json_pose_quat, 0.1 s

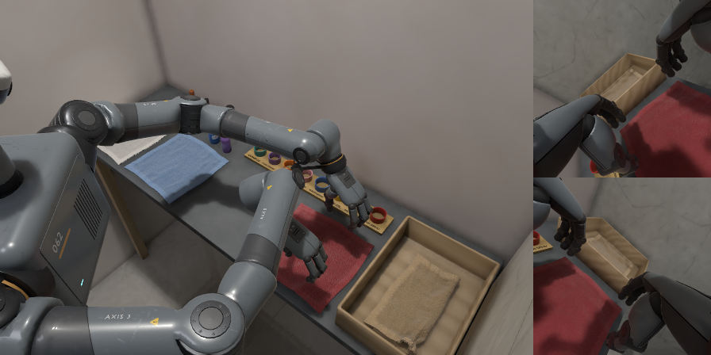R 546 53 116, -2 1 -100, 78 -62 -3, 58, tips 17 9 124, 27 84 124, 6 84 125, -16 85 121. L 662 177 114, -2 2 -100, -65 76 3, 58, tips 17 -9 123, 27 -84 125, 6 -84 125, -16 -84 121. Base. Camera 465 -453 933, 1 69 -72, 100 -6 -4
{"right": {"position": [0.546, 0.053, 0.116], "rotation": [0.011, -0.901, -0.434, 0.006], "gripper": 0.058, "thumb": [0.017, 0.009, 0.124], "index": [0.027, 0.084, 0.124], "middle": [0.006, 0.084, 0.125], "ring": [-0.016, 0.085, 0.121]}, "left": {"position": [0.662, 0.177, 0.114], "rotation": [0.008, 0.346, -0.938, -0.014], "gripper": 0.058, "thumb": [0.017, -0.009, 0.123], "index": [0.027, -0.084, 0.125], "middle": [0.006, -0.084, 0.125], "ring": [-0.016, -0.084, 0.121]}, "base": [0.000, 0.000, 0.000]}

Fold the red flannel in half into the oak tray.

{"right": {"position": [0.537, 0.061, 0.104], "rotation": [0.003, -0.903, -0.430, 0.005], "thumb": [0.016, 0.010, 0.124], "ring": [-0.016, 0.084, 0.121]}, "left": {"position": [0.655, 0.184, 0.102], "rotation": [0.007, 0.342, -0.940, -0.010]}}
